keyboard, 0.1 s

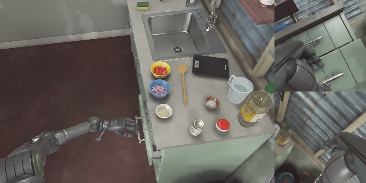R 338 415 214, 0 100 0, 93 0 36, 114, tips 18 -13 147, 25 124 148, 5 125 149, -15 125 145, -33 123 122. L -58 1227 596, 73 67 -13, -68 73 -9, 44, tips 18 -25 148, 25 -87 149, 5 -86 149, -15 -87 145, -33 -90 130. Camera 1300, -2 80 60, 100 3 0

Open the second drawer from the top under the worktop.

L> d4 f5 x6 thumb 0 -4 0 index 0 3 0 middle 0 4 0 ring 0 3 0 little 0 3 0
